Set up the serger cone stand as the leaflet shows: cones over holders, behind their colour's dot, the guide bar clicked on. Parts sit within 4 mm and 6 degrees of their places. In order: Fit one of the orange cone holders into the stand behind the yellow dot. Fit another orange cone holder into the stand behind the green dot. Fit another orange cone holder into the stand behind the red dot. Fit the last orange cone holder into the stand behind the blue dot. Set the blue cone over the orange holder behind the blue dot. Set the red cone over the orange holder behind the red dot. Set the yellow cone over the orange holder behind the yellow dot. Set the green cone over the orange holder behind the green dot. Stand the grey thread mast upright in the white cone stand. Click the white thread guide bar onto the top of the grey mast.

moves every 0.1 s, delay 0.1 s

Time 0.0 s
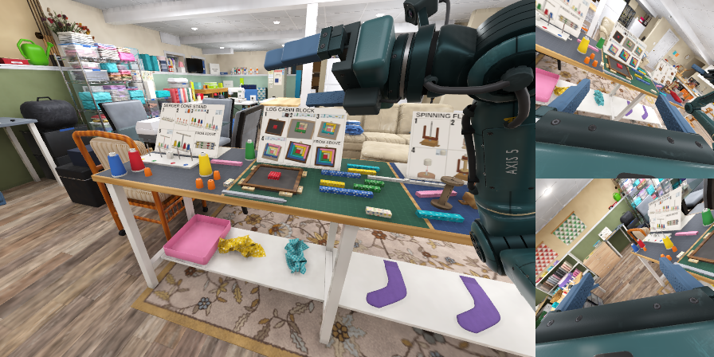C526 R507503330421511560558544568110e593558304 L400541311558513580578462450110e380596227 E492527

hold
R500498500 L500498500
R500495500e500495500 L500494500e500495500
R500490500e500489500 L500489500e501489500
R500484500e500484500 L500484500e501484499
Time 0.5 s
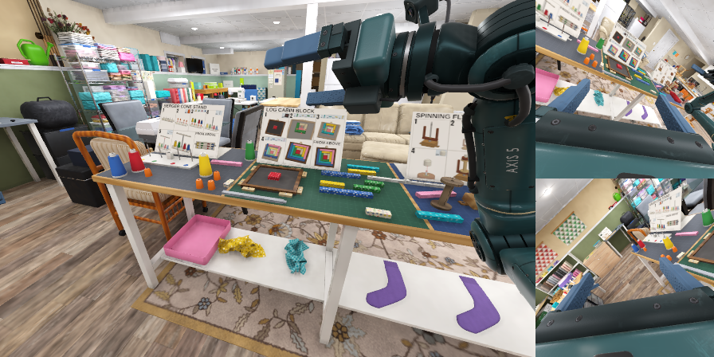C526 R507502330421511560558544568110e593559304 L400541311558513580578462450110e380597227 E492527

R500479500e500479500 L500480500e500480500
R500475500e499475501 L500476500e498476501
R500474500e499475501 L500474500e497475501
R500476500e499476501 L500475500e498476501
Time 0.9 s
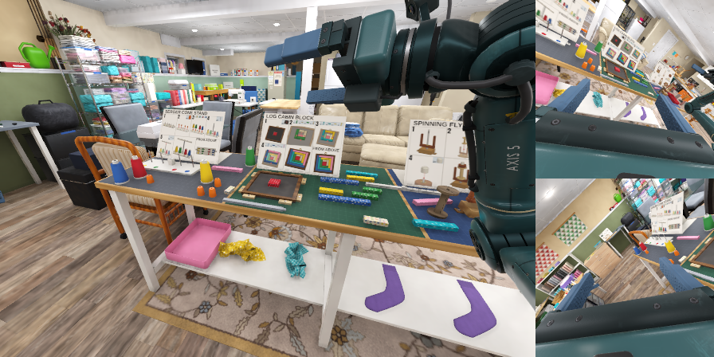C526 R507501330421511560558544568110e592558304 L400540311558513580578462450110e379597228 E492527

R500478500e500478500 L500478500e500478500
R500479500e500479500 L500480500e501480500
R500479500e500479500 L500479500e500479500
R500481500e500480500 L500480500e500480500
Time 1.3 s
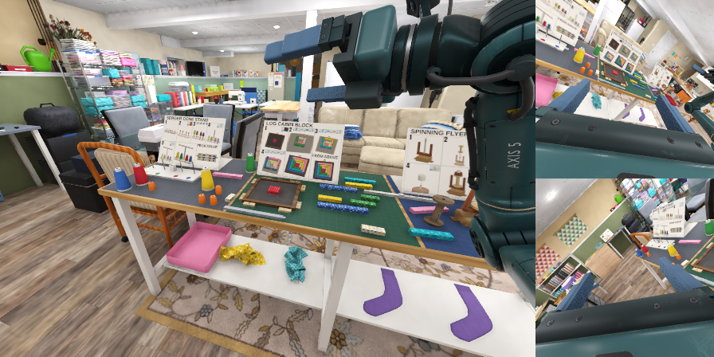C526 R507501330421511560558544568110e592558305 L400539311558513580578462450110e379596228 E492527

R500480500e500480500 L500479500e500479500
R500479500e500479500 L500479500e500479500
R500479500e500479500 L500480500e500480500
R500482500e500482500 L500482500e501482500
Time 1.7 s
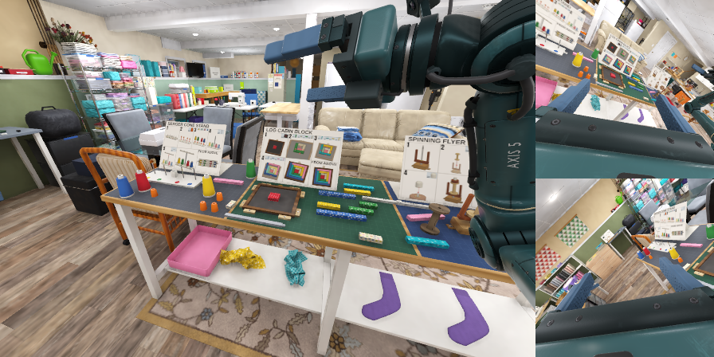C526 R507501330421511560558544568110e592558305 L400539311558513580578462450110e379596228 E492527

R500481500e500481500 L500481500e501481500
R500479500e500479500 L500479500e500479500
R500479500e501479500 L500479500e500479499
R500479500e500479500 L500479500e500479500
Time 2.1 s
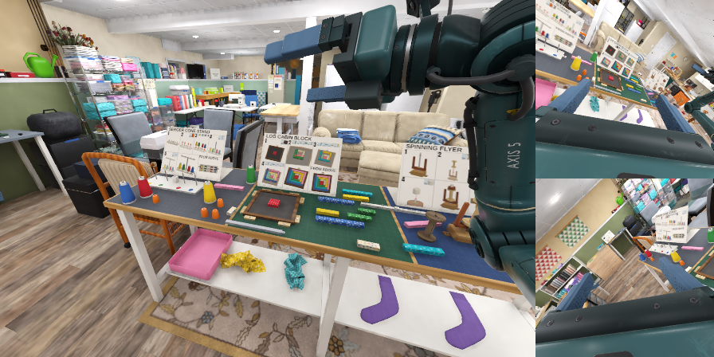C526 R507501330421511560558544568110e592558305 L400539311558513580578462450110e379596228 E492527

R500479500e500479500 L500479500e500479500
R500480500e500480500 L500480500e500480500
R500482500e501482499 L500482500e501481500
R500485500e502484498 L500485500e503484499
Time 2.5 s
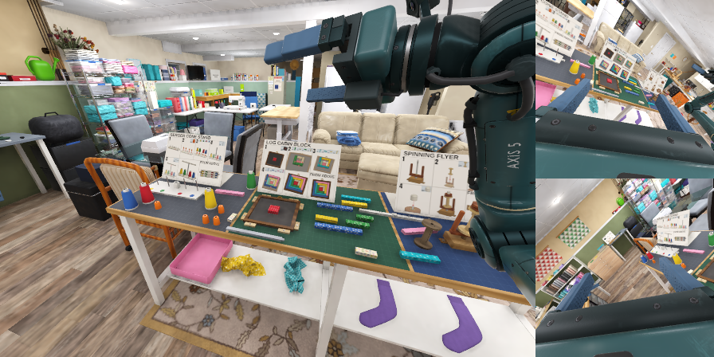C526 R507501330421511560558544568110e592557305 L400539311558513580578462450110e379595228 E492527

R500490500e502489498 L500490500e503489498
Le502495499
R500499500 L500499500
hold
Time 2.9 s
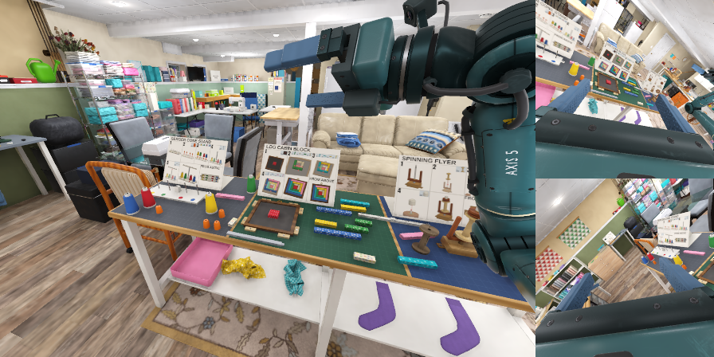C526 R507503330421511560558544568110e593558304 L400541311558513580578462450110e380597227 E492527

hold
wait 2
B503501500
B508504499
B515508497
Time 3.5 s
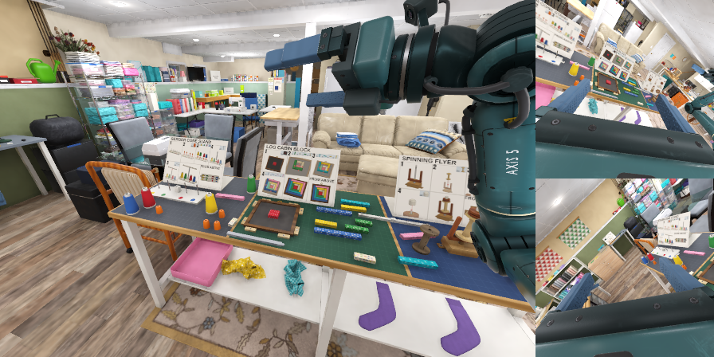C526 R507503330421511560558544568110e593558304 L400541311558513580578462450110e380596228 E492527

B521512496
B528515495
B533518494
B539520493
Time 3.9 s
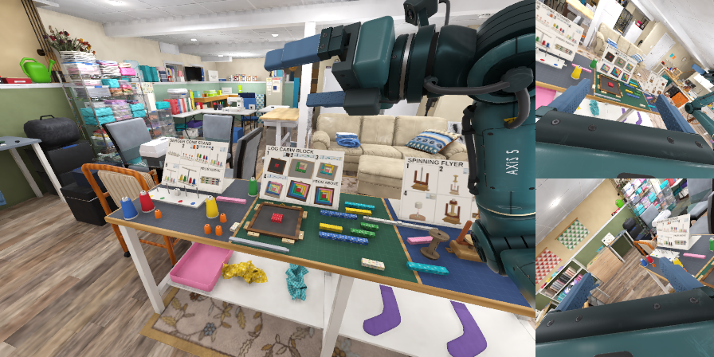C526 R507503330421511560558544568110e594558303 L400541311558513581578462450110e381596226 E492527

B543523492
B548525491
B552528491
B555529490
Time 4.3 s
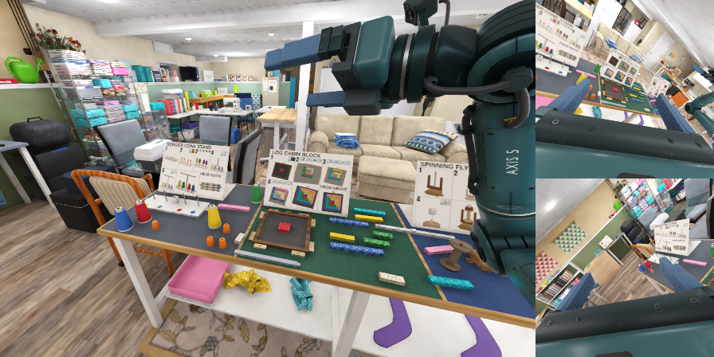C526 R507503330421511560558544568110e594558302 L400541311558513580578462450110e382596225 E492527

B558531489
B561532489
B563533489
B564533489
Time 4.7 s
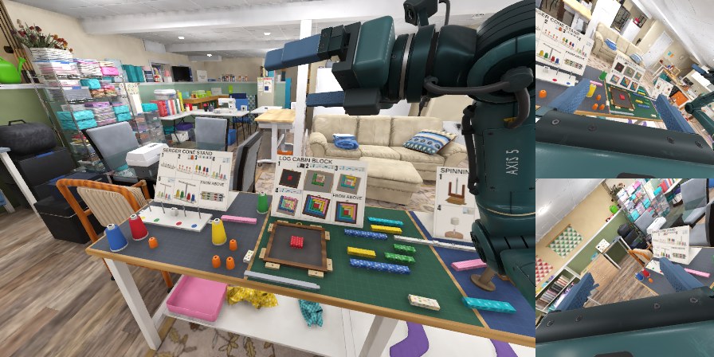C526 R507503330421511560558544568110e595558302 L400541311558513580578462450110e382596224 E492526

B564534488
B564534488
B564533489
B562532489
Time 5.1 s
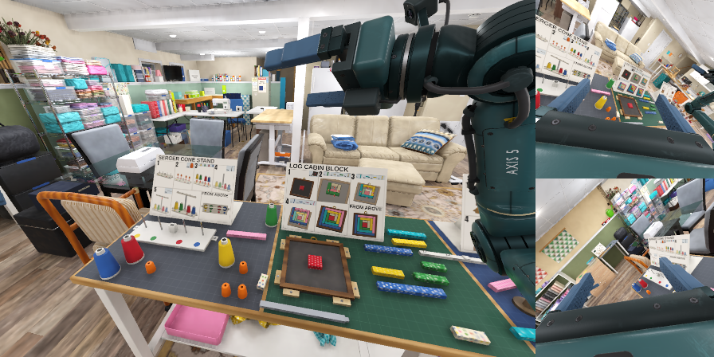C526 R507503330421511560558544568110e593558304 L400541311558513580578462450110e380596227 E492527

B560531489
B557530490
B553529491
B550527491
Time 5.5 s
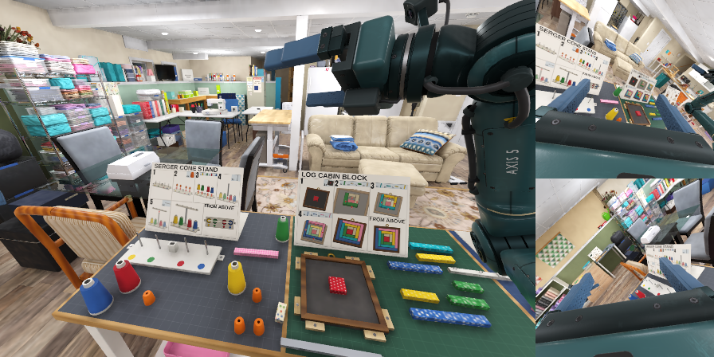C526 R507503330421511560558544568110e595558302 L400541311558513580578462450110e382596224 E492527

B545524491
B540521492
B535519494
B530515495
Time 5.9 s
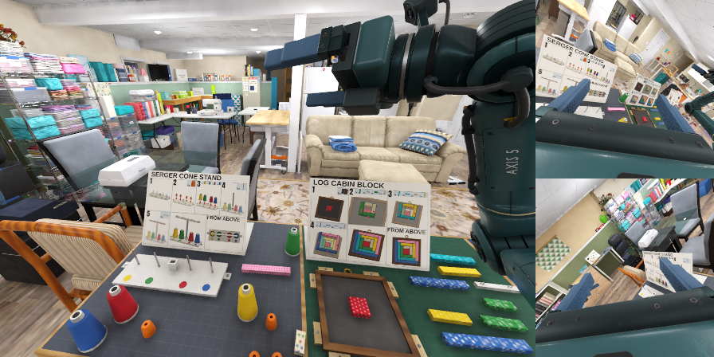C526 R507503330421511560558544568110e594558302 L400541311558513580578462450110e381596225 E492527

B524512496
B518509497
B511506498
hold
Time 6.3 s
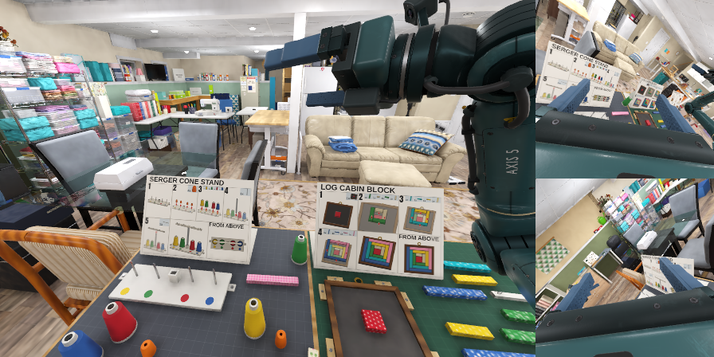C527 R507503330421511560558544568110e593558303 L400541311558513580578462450110e380596226 E492527

hold
hold
hold
hold
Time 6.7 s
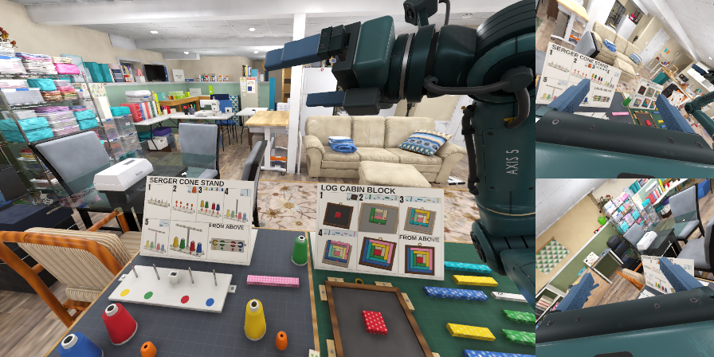C526 R507503330421511560558544568110e593558304 L400541311558513580578462450110e380596228 E492527

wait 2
E501501
E517511
E544530
E573550
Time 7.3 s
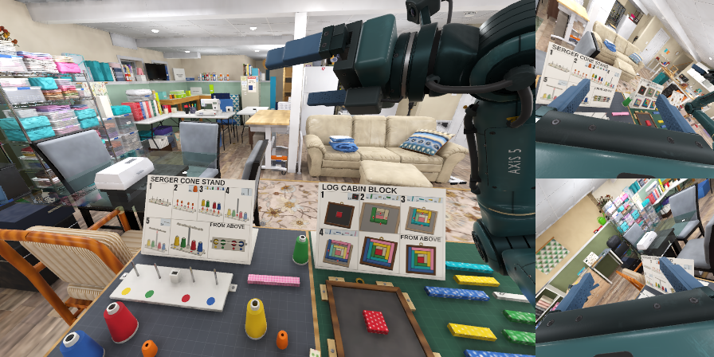C527 R508502330422511561559544567110e594558303 L401541312559513580577462449110e380596229 E493527

E589561
E584557
E557539
hold
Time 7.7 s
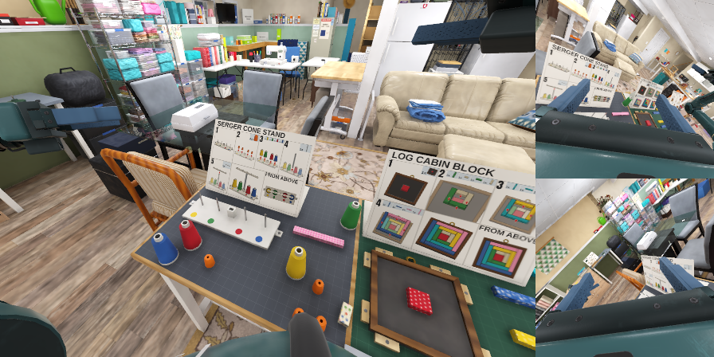C540 R542497322446511583578544544110e614552269 L435535340582513556556462427110e388591268 E512540

hold
hold
hold
hold
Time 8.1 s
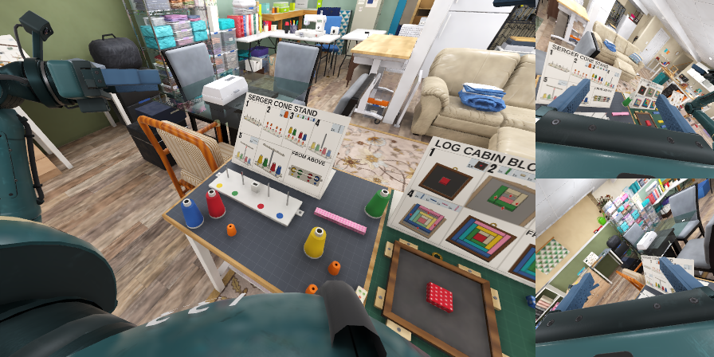C544 R551495317455511589582544536110e618551257 L447534347587513547549462421110e392589280 E518544

hold
R504506498499500499500 L503506501498500502460
R510514495498501497500 L507514502495499504460
R518524491496502494500 L513524502492499507460
R525533488494502492500 L518532503489499509460
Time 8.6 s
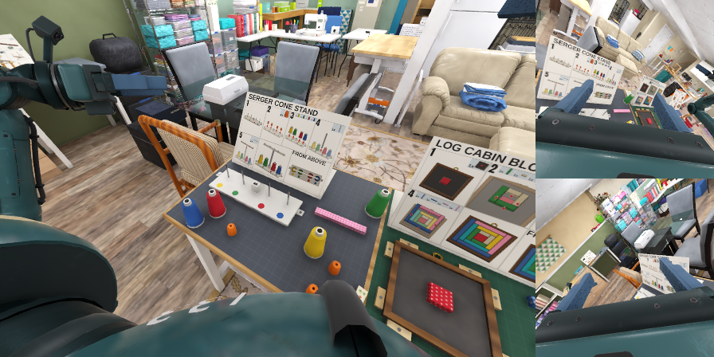C544 R554499316456514589584542534110e619552254 L449538347586519547551460423095e392589279 E518544

R528539486493502491500 L520538504488498511464
R530542485492502490500 L520541503487497512500
R531542484492502489500 L518542501487497513500
R531542484492502489500 L517542499487496513500
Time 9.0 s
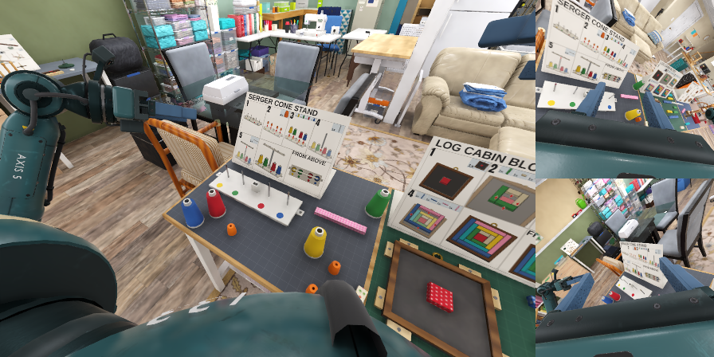C544 R565514311461527588589535528110e626558238 L457552348581538545558457431063e388585278 E518544

R532543484492503489500e505509451 L516543497488495514500e494489504
R532543484492503489500e501510454 L515542495489495514500
R531543484491503490500e498513458 L513542494489495514500
R531543484491503490500e493519468 L510541493490494514500
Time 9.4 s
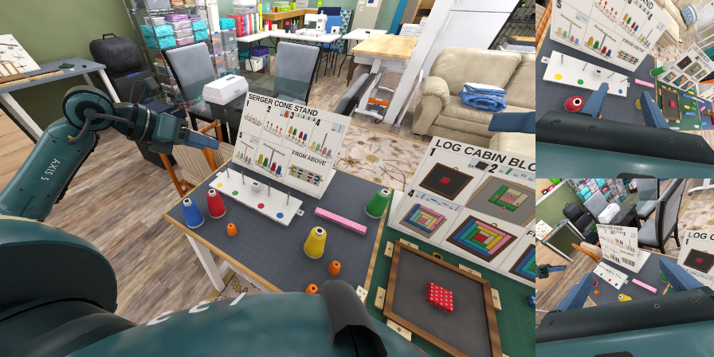C544 R580534303472544585596521521110e628563216 L465573347566564540573459445054e385580280 E518544

R532543484492503489500e488527476 L508540491492493515500
R532543484492503489500 L507539489493492515500
R530540485492503490500 L506538487494492515500
R527536487493502491500 L504537486495492515500
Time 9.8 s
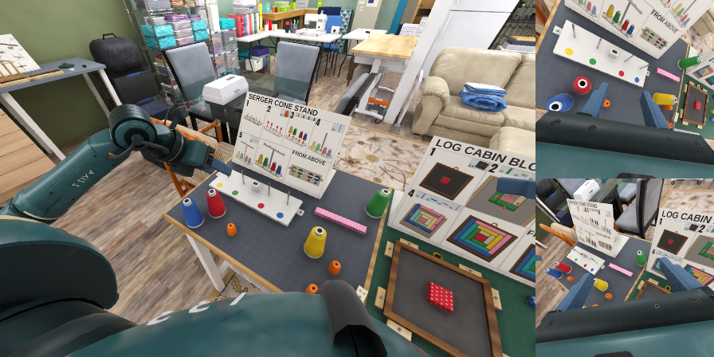C544 R593552296483557580598508515110e623573204 L468590342546581537586471458054e386577284 E518544

R521528490494502494500 L502534485497491515500
R514519493496502496500 L500533483498490515500
R507509496 L499535483500490514500
R502503499499500499500 L498539484501491513500
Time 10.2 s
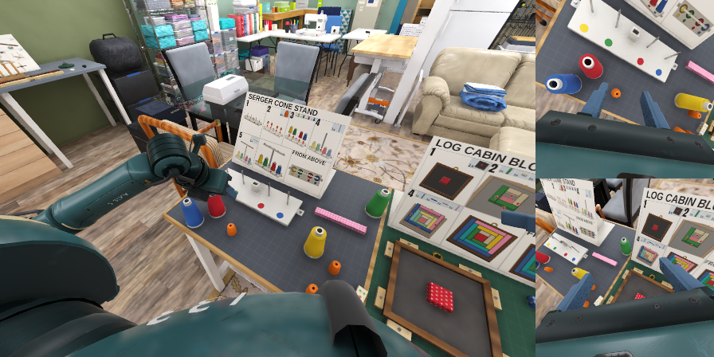C544 R601563292490564576599500513110e618581199 L469605335521590538595490471054e391581288 E518544

L499542491501494508500
L500543497
L499535499
L499523499
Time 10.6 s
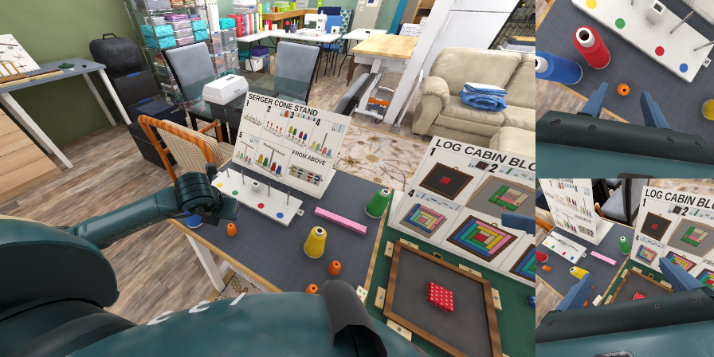C544 R601563292490564576599500513110e618581198 L469623332509591540598500478054e395588285 E518544

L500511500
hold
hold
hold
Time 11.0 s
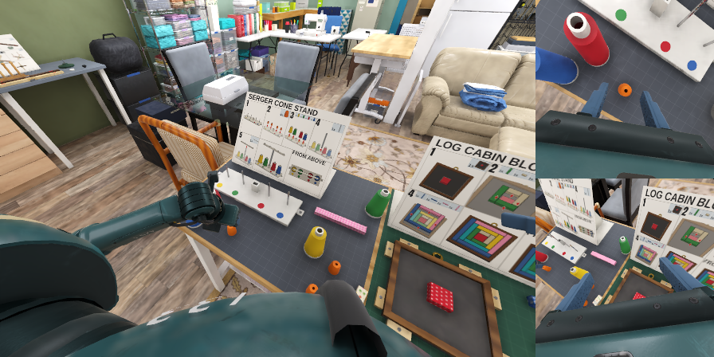C544 R601563292490564576599500513110e618581198 L468628332510591540597500478054e394589282 E518544

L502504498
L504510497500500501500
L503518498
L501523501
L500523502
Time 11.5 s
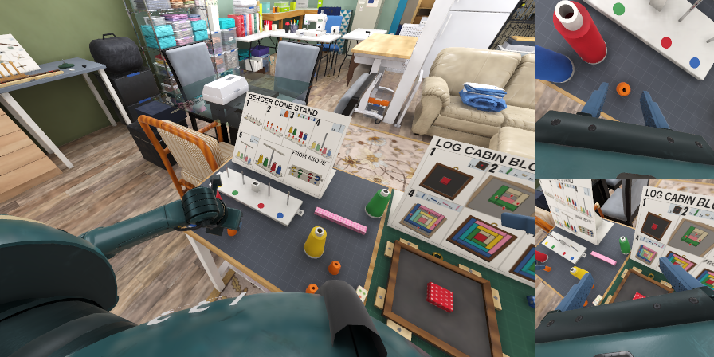C544 R601563292490564576599500513110e618581198 L470632331509591540597500478054e395591281 E518544

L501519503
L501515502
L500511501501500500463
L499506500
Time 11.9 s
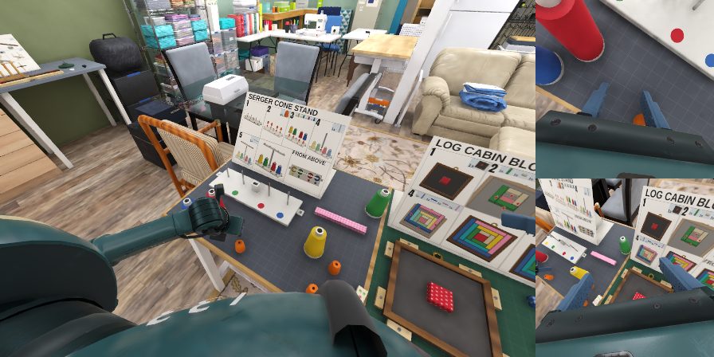C544 R601563292490564576599500513110e618581198 L470640332509591540597500478054e396593280 E518544

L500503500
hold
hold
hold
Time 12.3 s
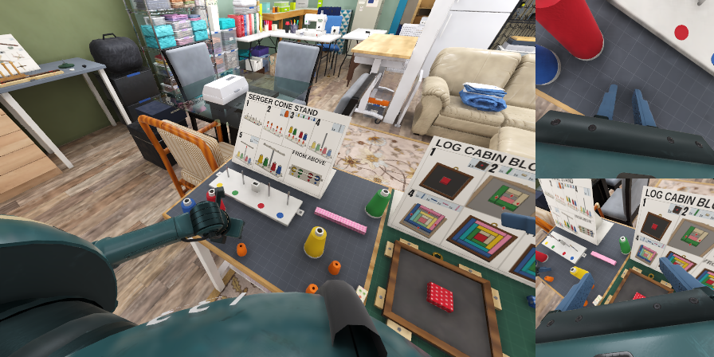C544 R601563292490564576599500513110e618581198 L470642332509591541597501478022e396593279 E518544

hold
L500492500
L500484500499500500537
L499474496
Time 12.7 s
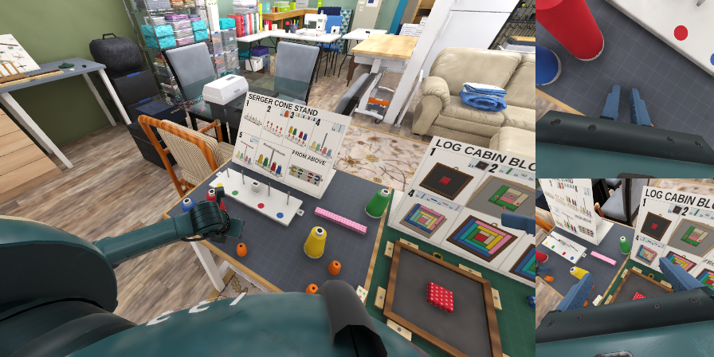C544 R601563292490564576599500513110e618581198 L470641332509591541597500478017e396593279 E518544

L498469492
L498474490
L498483490
L498492494
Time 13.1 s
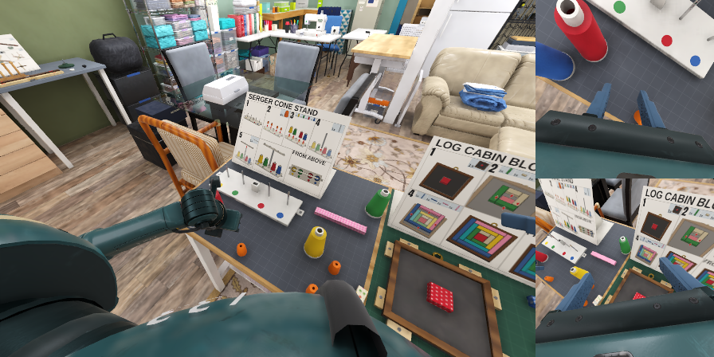C544 R601563292490564576599500513110e618581198 L469630330509591540597500478045e395590281 E518544

hold
hold
hold
L505501494500500499500
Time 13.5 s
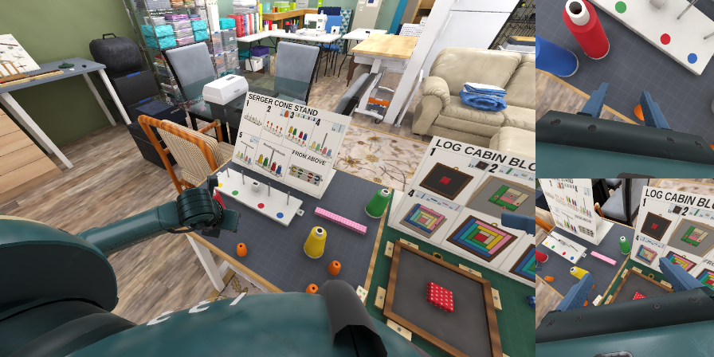C544 R601563292490564576599500513110e618581198 L469627328509591540597500478054e394590281 E518544

L510501486
L517502476499501500500
L521505470
L519513475
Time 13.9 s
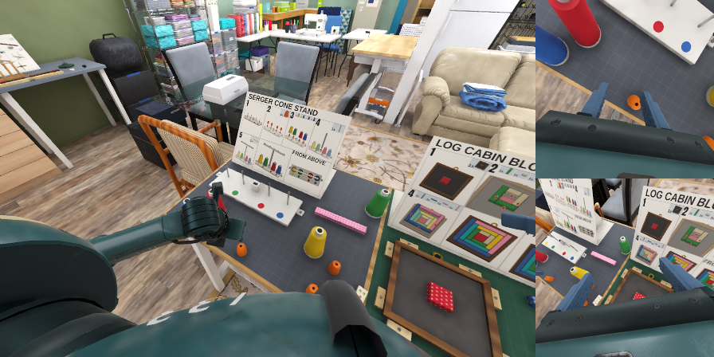C544 R601563292490564576599500513110e618581198 L473628322510591539597500477054e397593280 E518544

L514521484e507504501
L508526493e499491513
L503525500e495485518
L500520502e495487515
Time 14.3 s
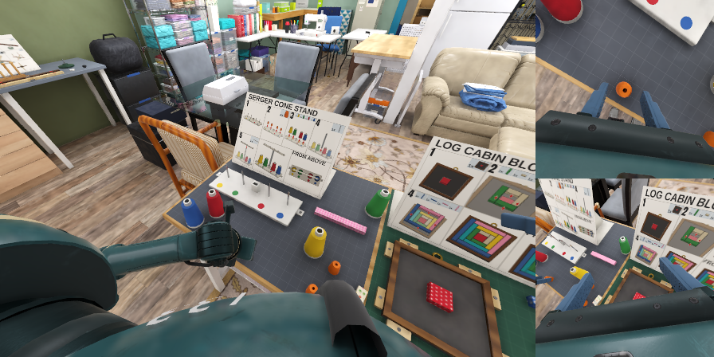C544 R602563292490564576599500513110e618581198 L479636314509592539597500477054e400595281 E518544

L500514502499500500463e497489512
L500508501e499494507
Le499497503
hold
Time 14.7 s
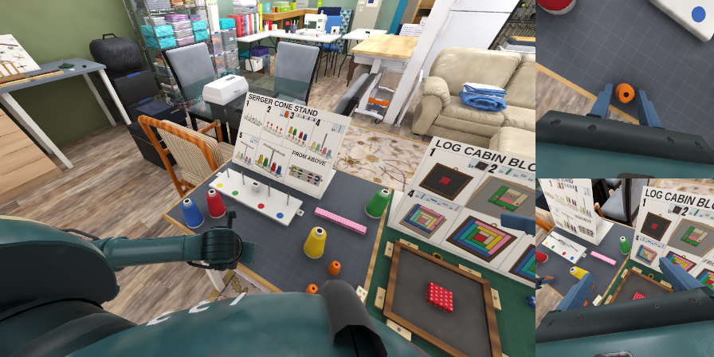C544 R601563292490564576599500513110e618581198 L479643315509592539597500477035e399591286 E518544

L500500500
hold
hold
L500493501
L499486505
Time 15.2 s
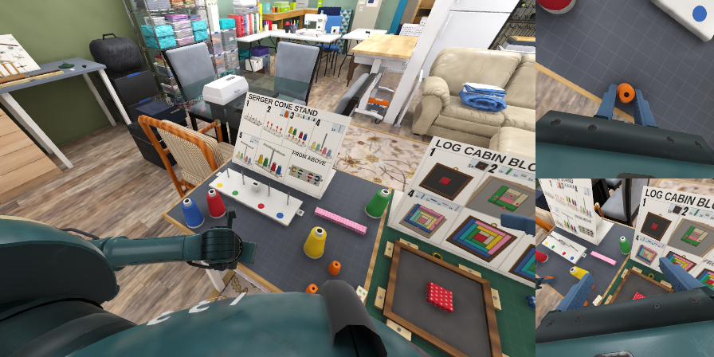C544 R601563292490564576599500513110e618581198 L479643315509592538597500477027e399591287 E518544

L497480517500501500500
L497478529
L496483540500501500500
L495488547
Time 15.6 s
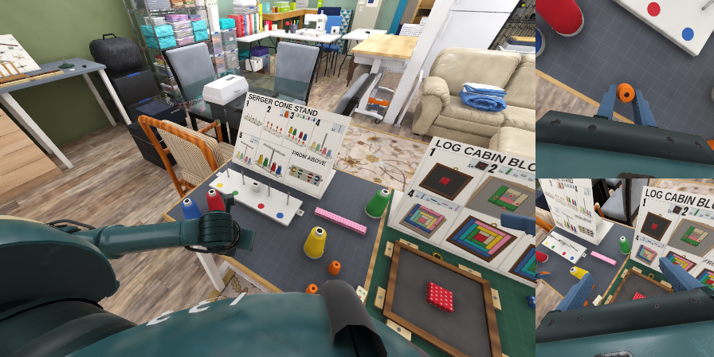C544 R601563292490564576599500513110e618581198 L479636320510592538597500476027e398587290 E518544

L495491550
L495491551501501499500
L495491550
L494491549500501500500
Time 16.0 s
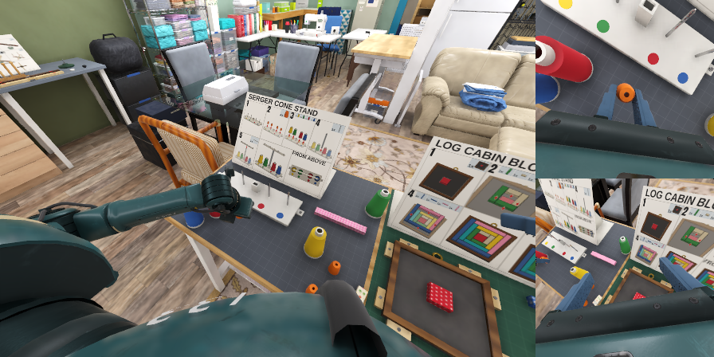C544 R601563292490564576599500513110e618581198 L476631343510592538597500475027e400583296 E518544

L493490550500501500500
R500500500 L491489549500502500500
L487488546
L482486546501501500500
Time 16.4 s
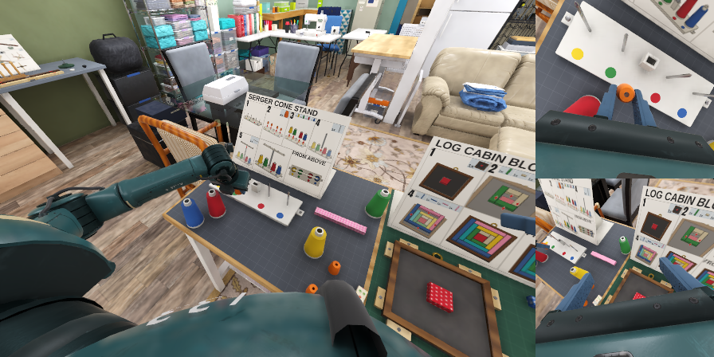C544 R601563292490564576599500513110e618581198 L474627364511592538596499473027e404580302 E518544

L479486543
L477485542
L477487540500501500500
L480491536
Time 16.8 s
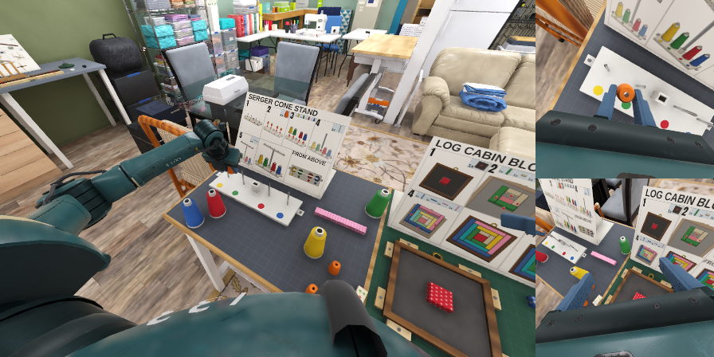C544 R601563292490564576599500513110e618581198 L465621384512592538596499472027e407575308 E518544

L486497528
L493501519
L497502509
hold
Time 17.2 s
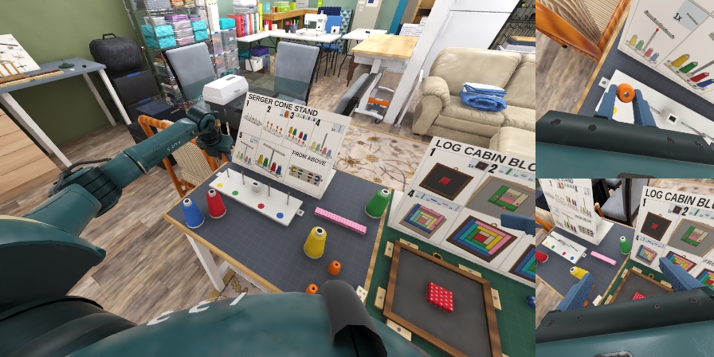C544 R601563292490564576599500513110e618581198 L459619396512592538596499471027e412572312 E518544

L500500500
hold
hold
L500502496
L501504491
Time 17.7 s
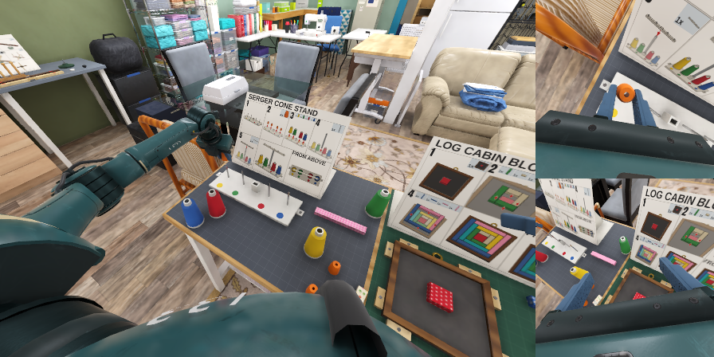C544 R601563292490564576599500513110e618581198 L459620397512592538596500471027e412572312 E518544

L501506491
L501507493
L501509496
L500511499
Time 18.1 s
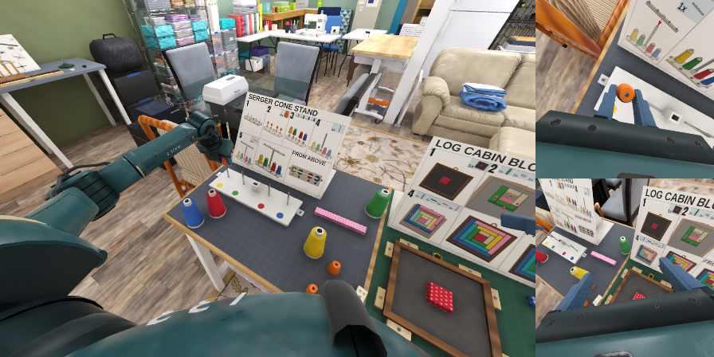C544 R601563292490564576599500513110e618581198 L459622393512592538596500471027e410574310 E518544

L500516500
L500520500
L500526500
L500528501
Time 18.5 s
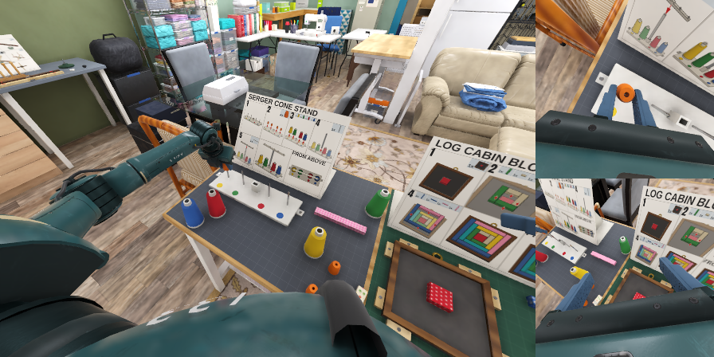C544 R601563292490564576599500513110e618581198 L459630393512592538596500471027e411576309 E518544

L500526501
L500519501
L500512501
L500507501501500500519
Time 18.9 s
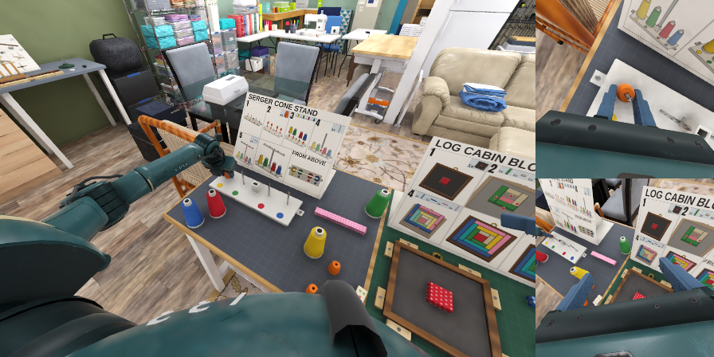C544 R601563292490564576599500513110e618581198 L459639393512592538596500471027e413579309 E518544

hold
hold
hold
L499500500
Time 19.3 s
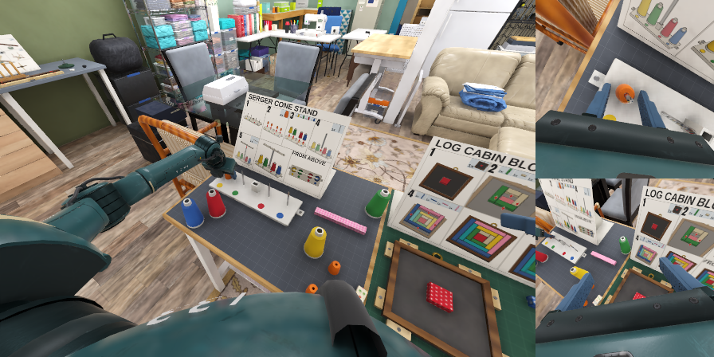C544 R601563292490564576599500513110e618581198 L459641393512591539596500471046e414580308 E518544

hold
hold
L500492497499502500500
L500483493499505500508
L504475484500508500500
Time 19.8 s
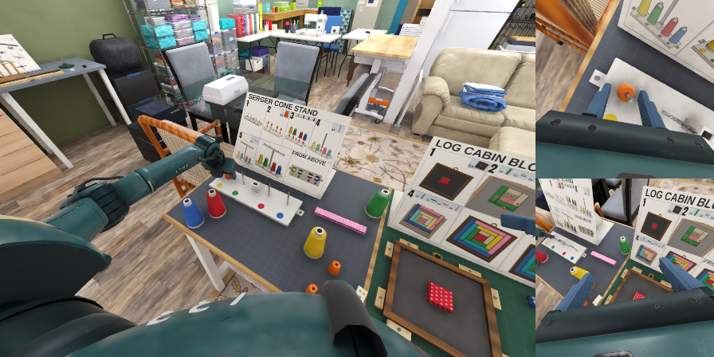C544 R601563292490564576599500513110e618581198 L459640393512592538596500471046e413579308 E518544

L509472473500511501500
L518477463499513501500
L526487457499513501500
L530494453499513501500
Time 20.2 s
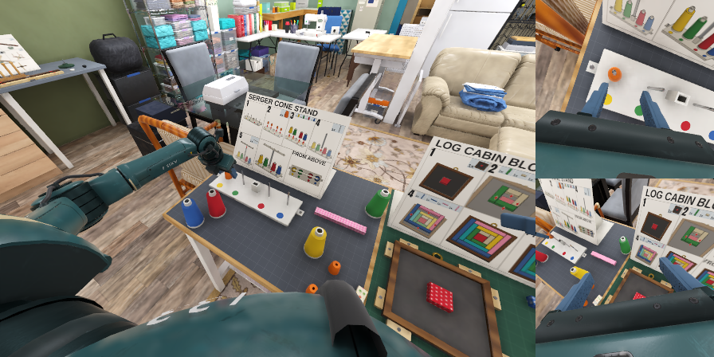C544 R601563292490564576599500513110e618581198 L462629384516592536591501458054e405576305 E518544

L531495452499513500500
L530495453498513500500
L530495453498513501500
L531495453499513501500
